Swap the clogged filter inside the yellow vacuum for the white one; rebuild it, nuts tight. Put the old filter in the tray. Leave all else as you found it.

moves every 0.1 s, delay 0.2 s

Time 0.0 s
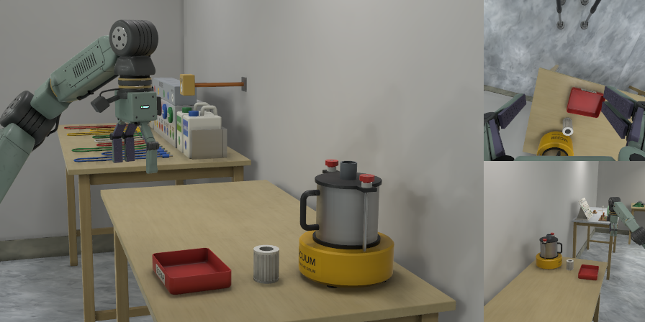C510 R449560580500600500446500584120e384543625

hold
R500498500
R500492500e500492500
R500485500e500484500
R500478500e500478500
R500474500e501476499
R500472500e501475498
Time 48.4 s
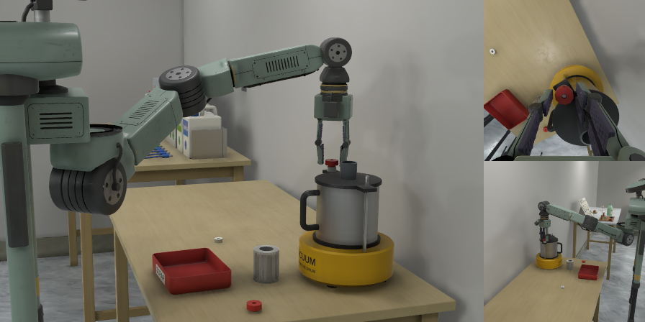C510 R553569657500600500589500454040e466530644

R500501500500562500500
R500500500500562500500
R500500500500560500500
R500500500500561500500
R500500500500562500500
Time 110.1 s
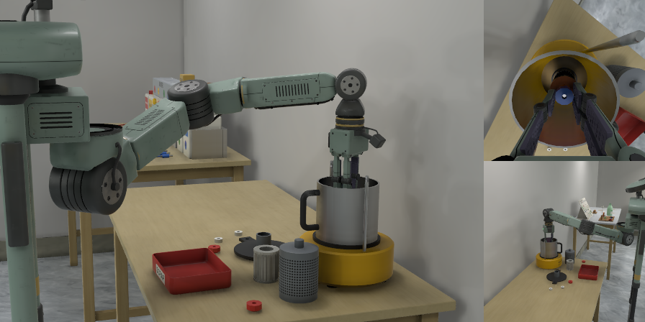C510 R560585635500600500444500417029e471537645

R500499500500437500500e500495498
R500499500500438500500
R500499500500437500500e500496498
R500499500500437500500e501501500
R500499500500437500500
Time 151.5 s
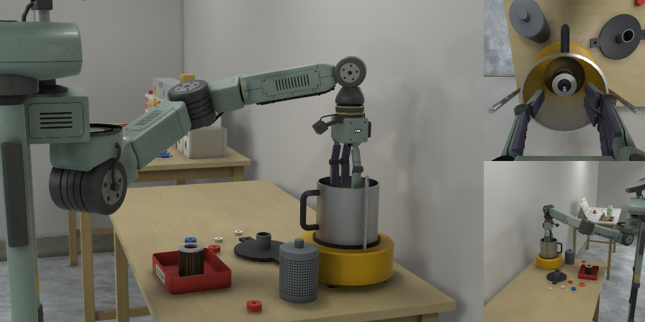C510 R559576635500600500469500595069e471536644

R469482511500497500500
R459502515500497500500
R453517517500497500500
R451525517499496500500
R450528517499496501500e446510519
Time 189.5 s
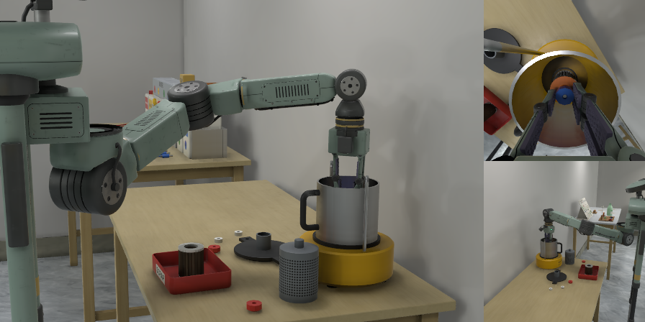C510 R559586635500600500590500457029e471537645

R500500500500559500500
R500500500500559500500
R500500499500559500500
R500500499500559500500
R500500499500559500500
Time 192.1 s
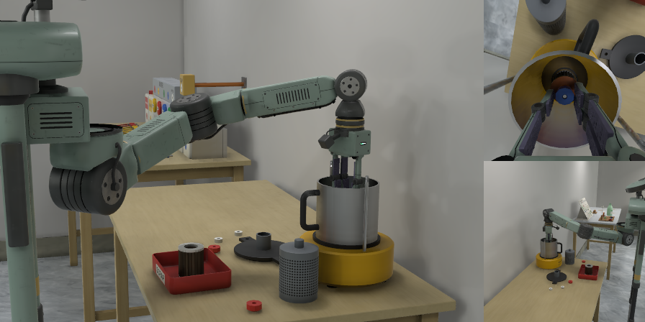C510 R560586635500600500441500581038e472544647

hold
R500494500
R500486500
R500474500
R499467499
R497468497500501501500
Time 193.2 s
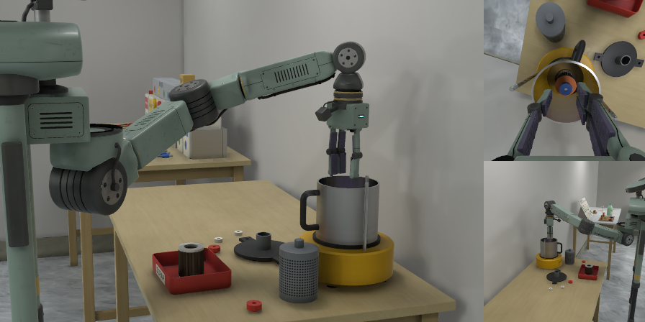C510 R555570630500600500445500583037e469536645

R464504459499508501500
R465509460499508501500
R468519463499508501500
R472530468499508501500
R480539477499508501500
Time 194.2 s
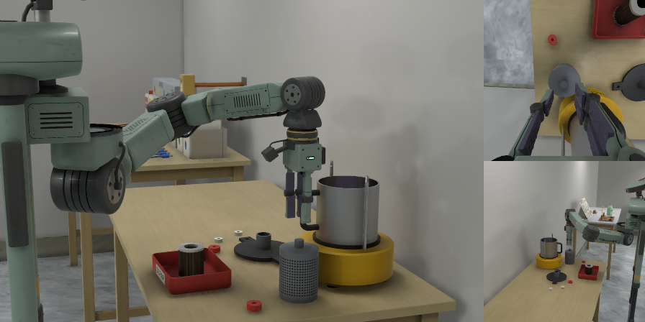C510 R530589601500600500467500594037e458545653

R500500501
hold
R500501500
R500505500
R499511500
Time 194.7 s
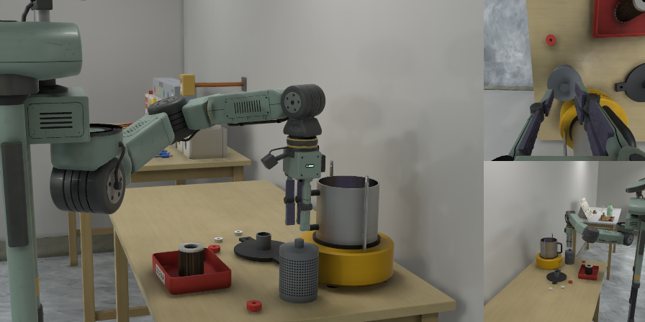C510 R530592601500600500469500595037e459546653

R500518501
R500521501
R500518500
R500512500
R500506500
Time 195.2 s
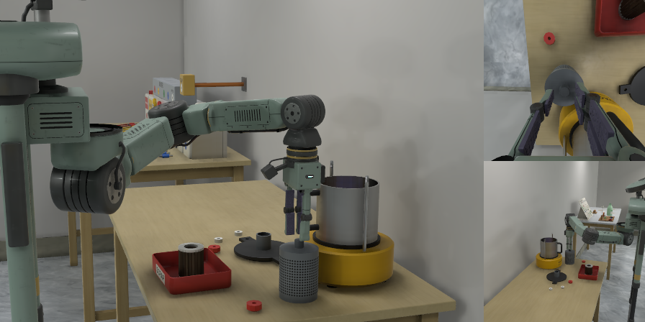C510 R530598601499600500469500595037e458550654

R500502500
hold
R500500500500500499463
hold
hold
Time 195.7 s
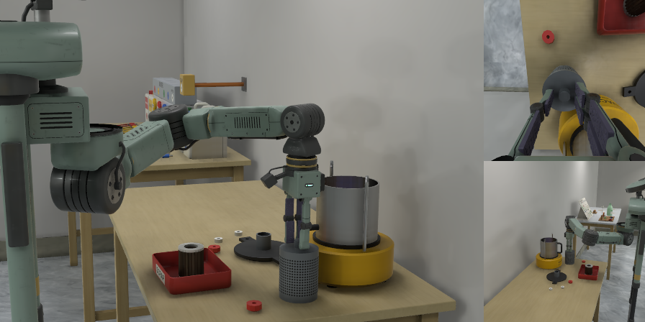C510 R530602601500600500469500595037e458551655

hold
hold
hold
hold
hold
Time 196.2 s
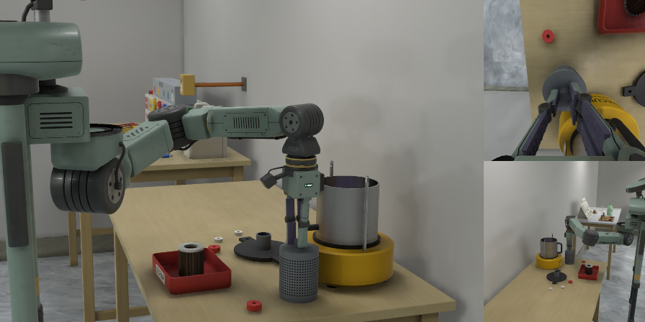C510 R530602601500600500469500595018e458551655

hold
hold
R500493500
R500485500
R500470500
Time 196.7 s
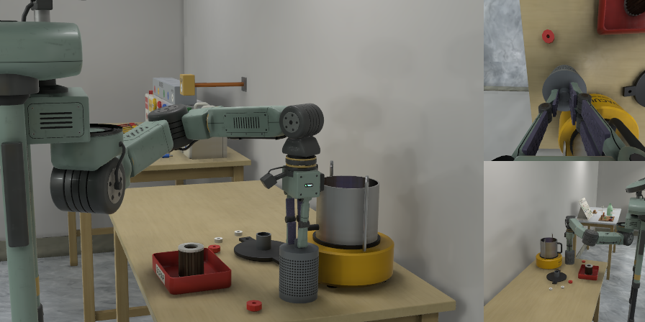C510 R530601601500600500469500595018e458551655

R500459500
R500449500
R500444500
R500443500e502470489
R500443500e502470488
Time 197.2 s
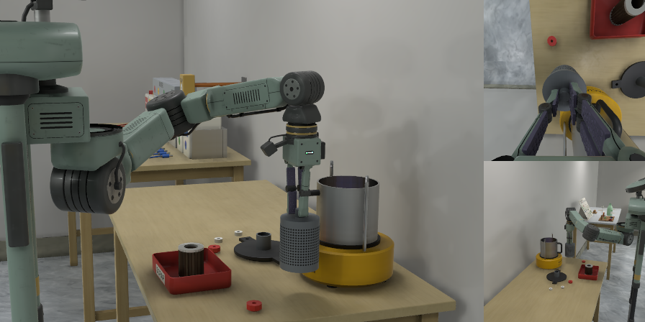C510 R530582601500600500469500595018e458543653

R502442502e504471486
R506445507e506474485
R514450516e509478485
R522457525e514482484
R529472534500500500500e516487485
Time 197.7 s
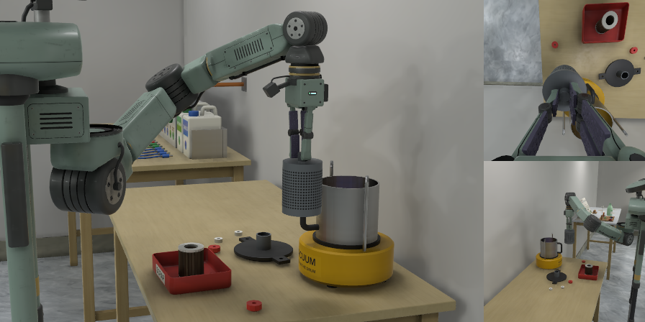C510 R532553603500600500469500595018e460529646

R535484540e517489485
R538493544e519492484
R537499543e522496484
R536502542e525498482
R533504537e525499482
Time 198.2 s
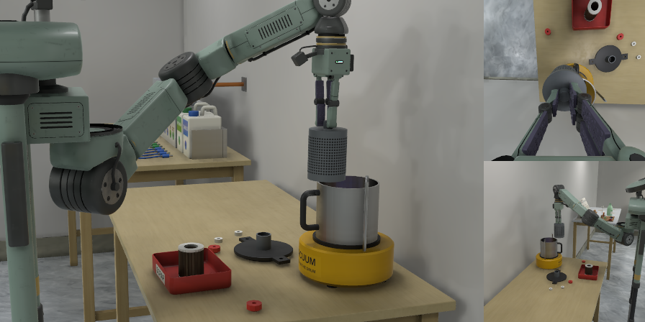C510 R548541622499600499469501595018e468522638

R522513525
R512523514
R505533507
R502538503
R500541501
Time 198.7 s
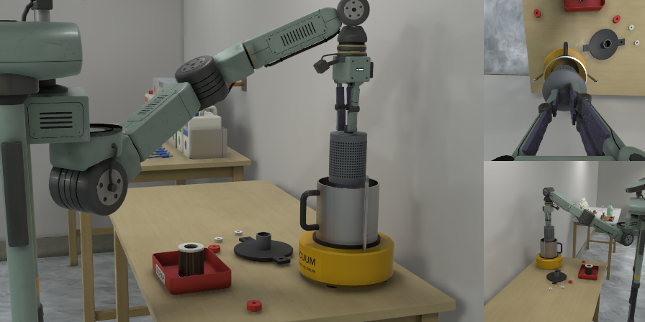C510 R559547635500600500469500595018e478523633

R500541500
R500540500
R500538500
R500532500
R500521500
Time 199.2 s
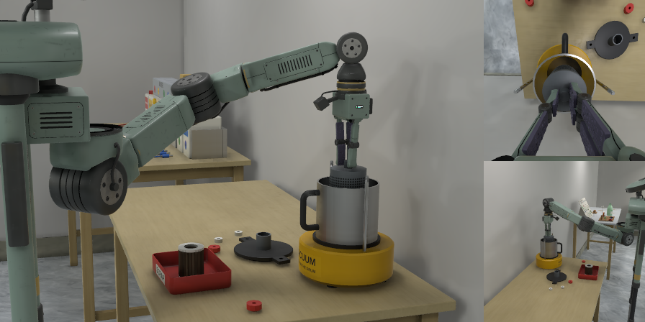C510 R560568635500600500469500595018e474533641

R500510499
hold
R500500500
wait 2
R500501500
R500502500
R500504500
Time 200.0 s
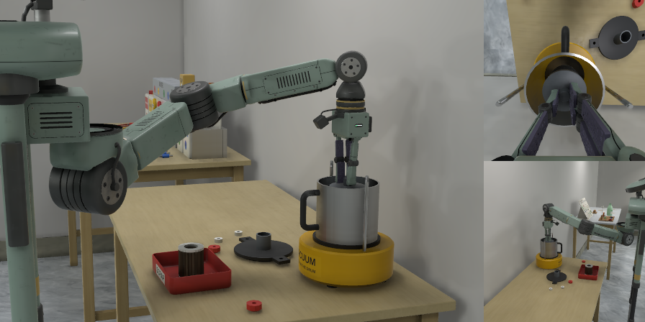C510 R560576635500600500469500595018e472538644

R500504501
R500505501
R500504500
R500505500
R500504500
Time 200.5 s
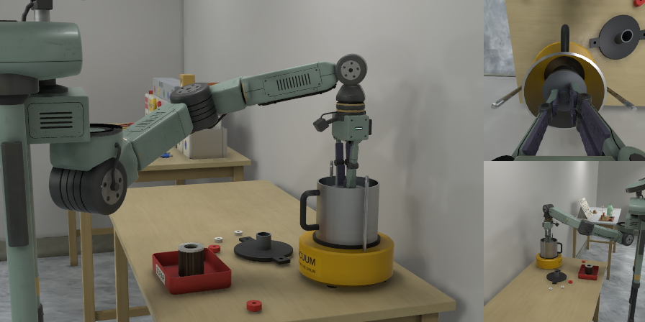C510 R560578635500600500469500595018e472538644

R500505500
R500504500
hold
hold
R500501500500501500519
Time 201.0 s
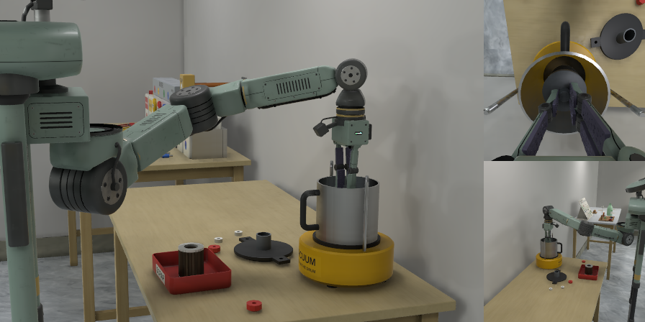C510 R560580635500600500469500595018e472540645

hold
hold
hold
hold
hold
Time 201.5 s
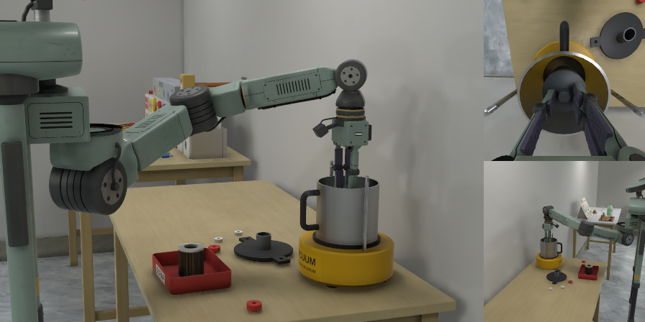C510 R560581635500600500470500595035e472540645

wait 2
R500493500
R500485500
R500474500500499500500
R498468501500499500517
R493464506500498500500
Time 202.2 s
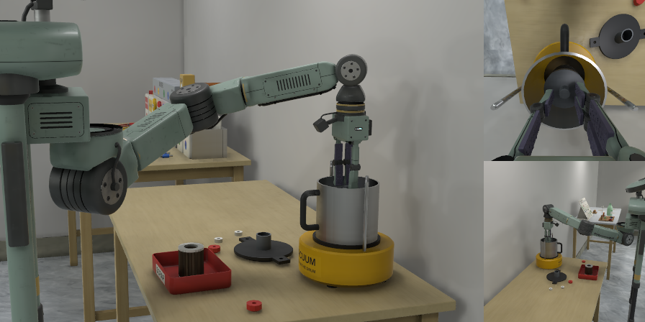C510 R560577635500600500470500595037e472538644

R486465512
R475479521500497501500
R467495526
R461511531500497500500
R461519532500497500500
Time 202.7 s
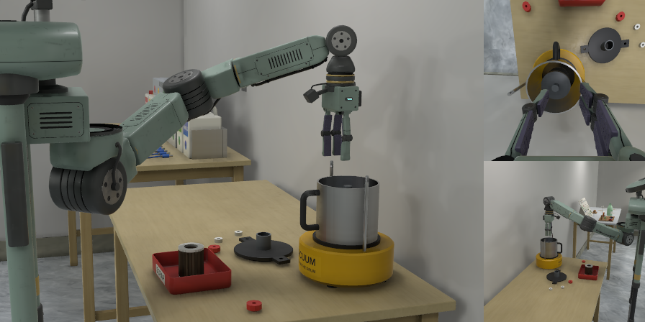C510 R552562641500600500466500594054e469531643

R460523533500497500500e456511520
R461524532500497501500e458510516
R461526531500497501500e460513514
R463529530500497500500e461515512
R466534528499497500500
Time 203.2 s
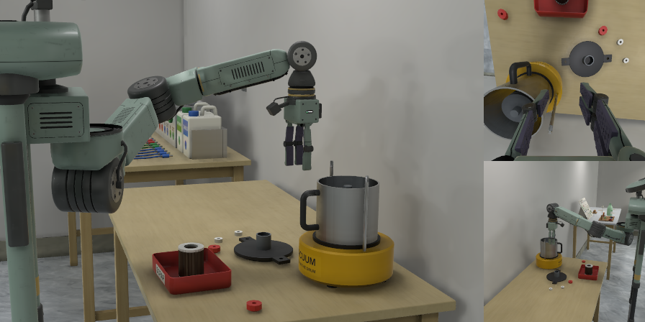C510 R532572658500600500461500592054e447536654

R471537524500497500500
R475545520500497501500
R480548516500498501500
R486550511500498500500
R492546507500497500500
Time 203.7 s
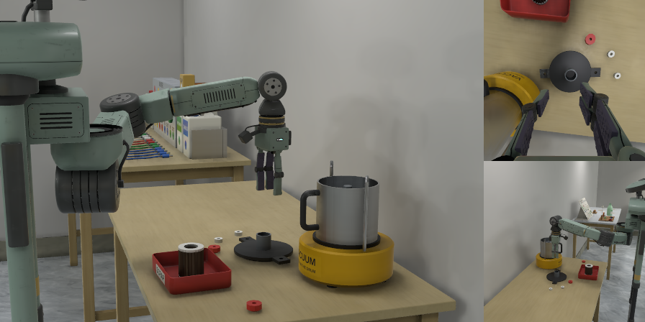C510 R516592670500600500457500590054e429545659

R496535503
R499522501
R499510500
hold
hold
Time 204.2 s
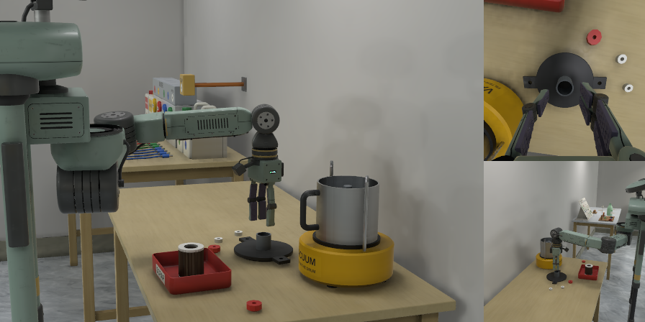C510 R513610673500600500454500589054e424556661

hold
R501505500
R501511500
R500519500
R500524500
R500524500
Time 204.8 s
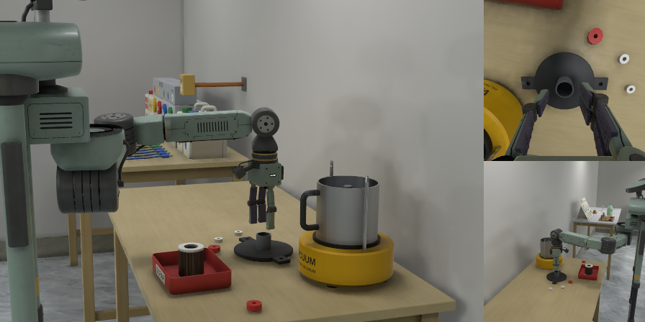C510 R513613673500600500454500589054e424558661

R500520500
R500514499
R500511500
hold
hold
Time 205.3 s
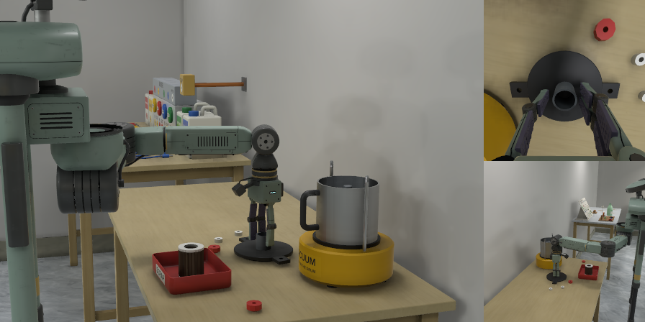C510 R513623673500600500454500589054e424563661

hold
R500500500500500500460
R500500500500500500460
R500500500500500500460
R500500500500500500460
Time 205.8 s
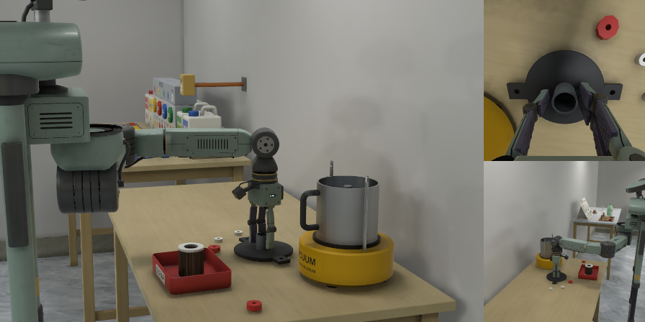C510 R513624673500600500454500589050e424563661

R500500500500500500461
hold
hold
hold
hold
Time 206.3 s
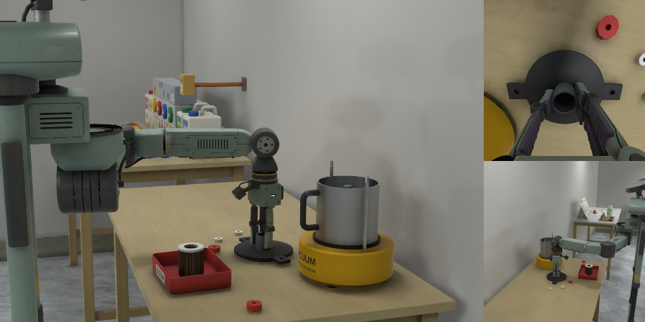C510 R513624673500600500454500589037e424563661

hold
R500494500
R500485500
R500471500
R500458500500501500500
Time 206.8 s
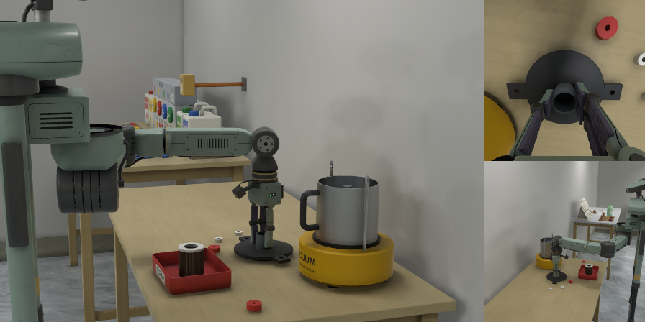C510 R513623673500600500454500589036e424563661

R500449500500502500500
R500443500500503500500
R500443500500503500500
R501443500500502500500
R503444498500502500500
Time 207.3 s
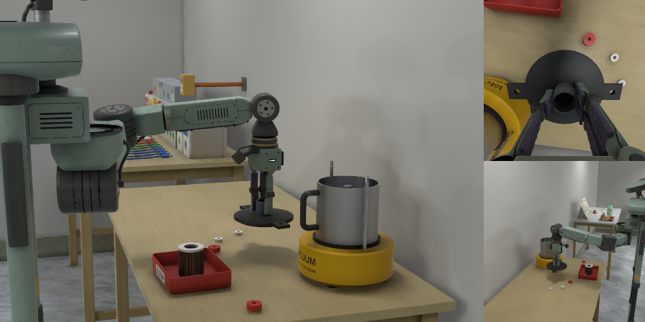C510 R513599673500600500457500590036e424552660

R506444495500502500500
R511445490500502500500
R518450485500503500500
R526457479
R533465474501502500500
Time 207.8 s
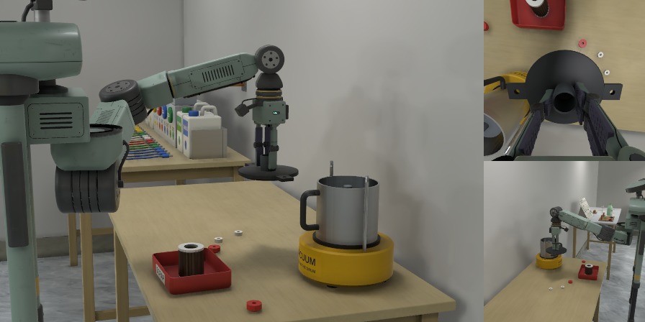C510 R516571670500600499460501592036e430538657

R538475469501502500500
R541483466500503500500
R542491465500502500500
R544496464500502500500
R544498464500502499500
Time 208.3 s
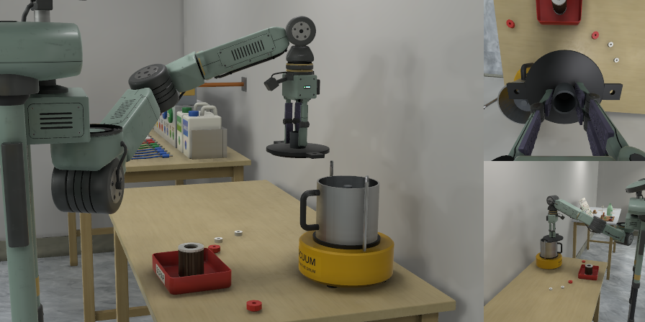C510 R535556655500600500464500593036e449529650

R543499465500503499500
R538502469
R531506475501502500500
R519511485
R509513493500501499500
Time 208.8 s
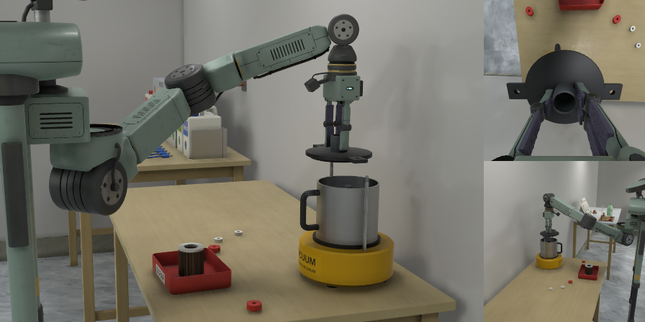C510 R556557638499600500468500595036e471528640

R501509499
hold
hold
R500500500
hold
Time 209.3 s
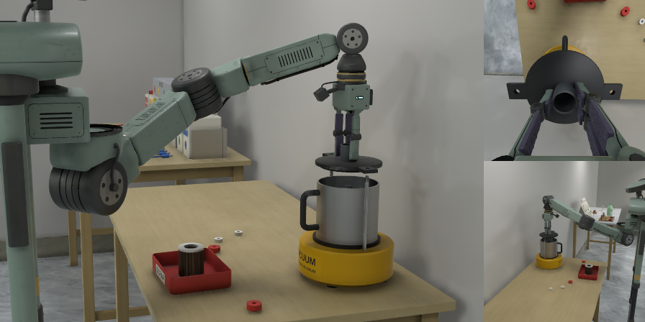C510 R560561635500600500469500595036e474530639

R500501500
R500501500500501500500
R500503500
R500505500
R500505500
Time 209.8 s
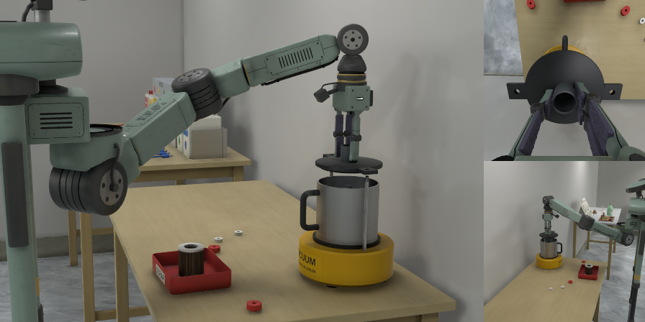C510 R560561635500600500470500595036e474530639

R500505500
R500505500
R500505500
R500505500
R500505500
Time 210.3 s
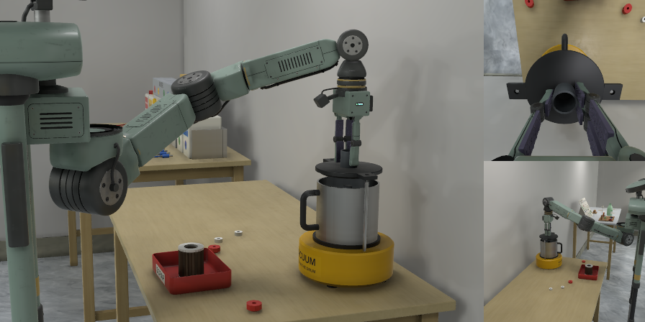C510 R560564635500600500470500595036e474532640

R500505500
R500505500
R500505500
R500505500
R500505500
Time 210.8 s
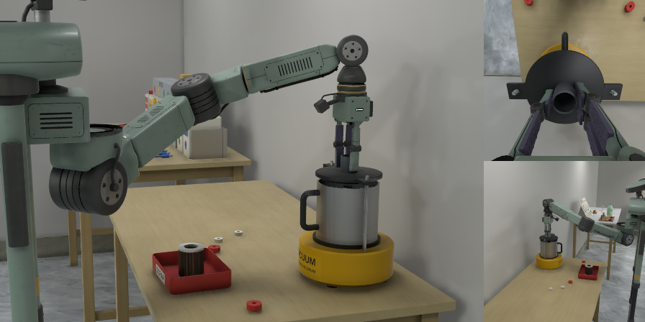C510 R560568635500600500470500595036e474533641

R500505500
R500505500
R500504500
R500503500
hold
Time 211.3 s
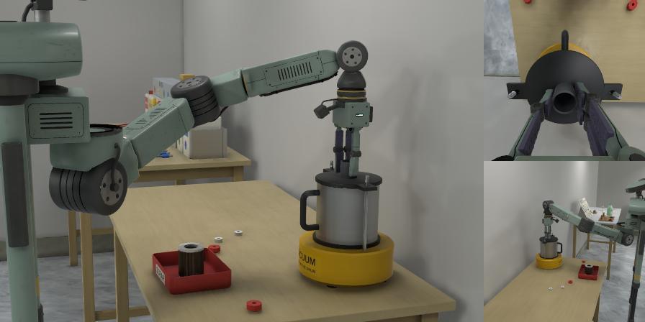C510 R560570635500600500470500595036e473535642

hold
R500501500500500500517
hold
hold
hold
hold
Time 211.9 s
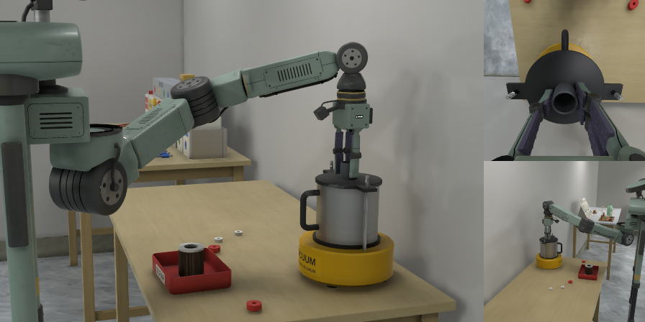C510 R560571635500600500470500595042e473535642

hold
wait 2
R500492500
R500484500
R499472500500499500500
R497465502500498500482
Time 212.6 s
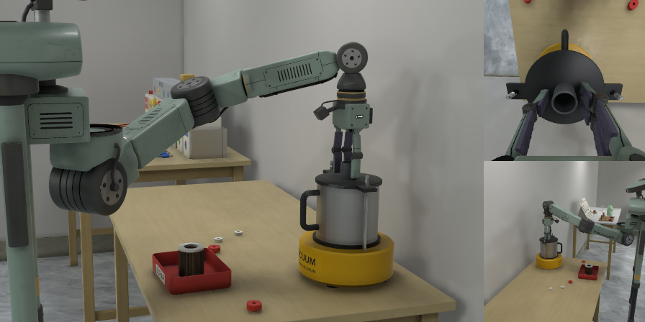C510 R560569635500600500470500595054e474534641

R492469507500498500500
R484481512500497500500
R475500521500496500500
R467514528500494500500e464504523
R463523531500494501500e459507524
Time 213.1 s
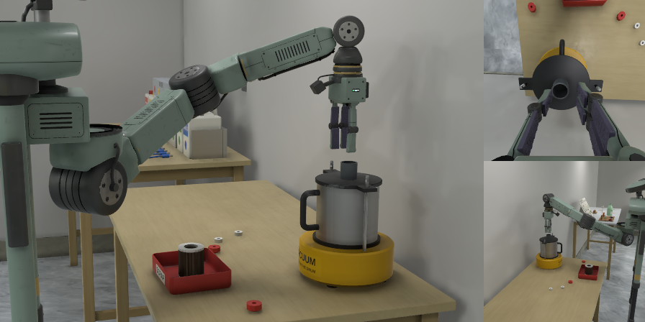C510 R557557638500600500467500594038e472528640

R461526531500494501500
R462526531500494500500
R461526532500494500500
R461525532499494500500
R461526532499494501500
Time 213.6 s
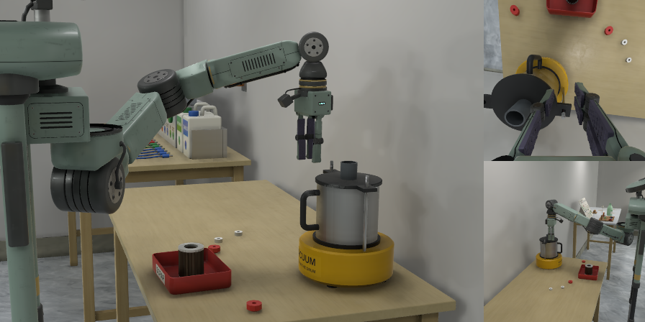C510 R538567653500600501457500590036e451532651

R461526532500494501500
R461526532500494500500
R460526532500494500500
R461526532500494500500
R461527532500493501500
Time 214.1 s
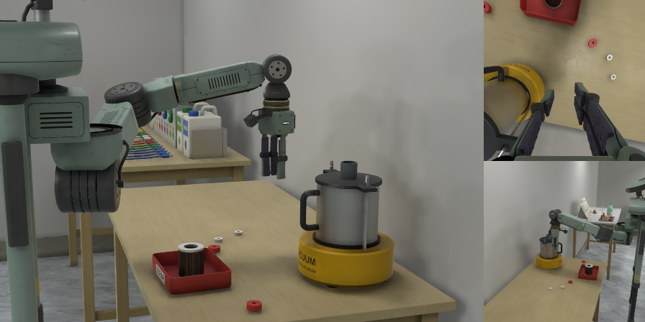C510 R518580669500600500448500585036e431540657

R461526532500493501500
R462526531500494500500
R463528530500494500500
R467534527500494500500
R470540524501494501500
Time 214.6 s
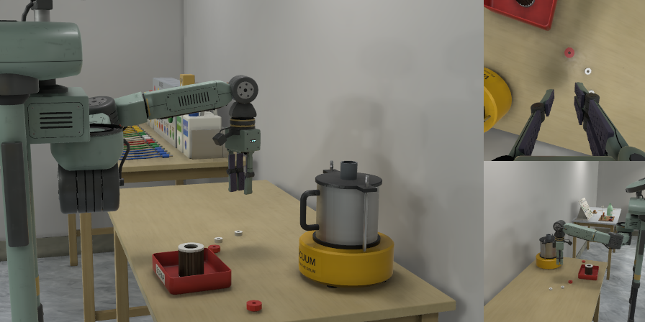C510 R498594686500600500438500579036e413548658

R480544517501495500500
R486544511500495500500
R493536505500496500500
R497523502500497500500
R500510500
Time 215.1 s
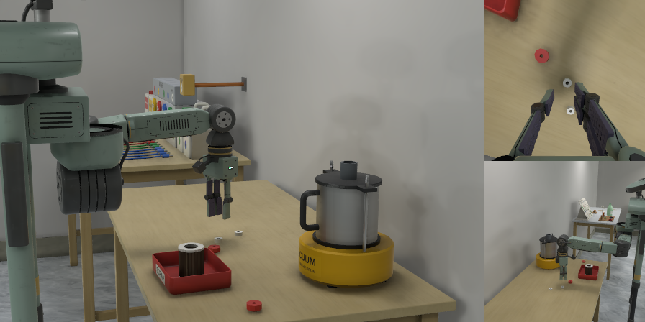C510 R485614696500600500431501572036e403559658

hold
hold
R500505500
R500510500
R500515500
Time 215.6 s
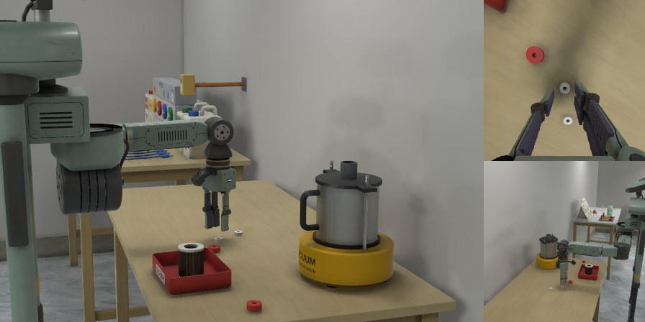C510 R484621697500600500429501570036e402562658

R500516500
R500515500
R500511500
R500506500
hold
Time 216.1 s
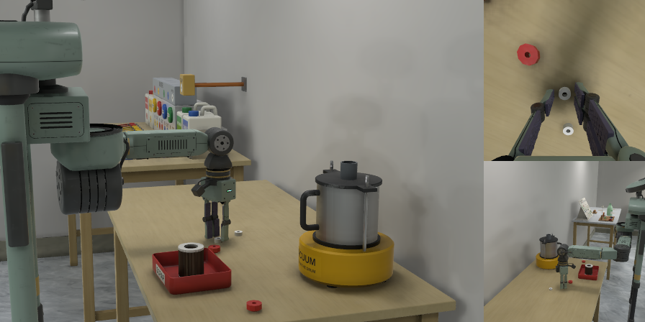C510 R484628697500600499429501570036e402565658

hold
R500499500501500500477
hold
R500500500
hold
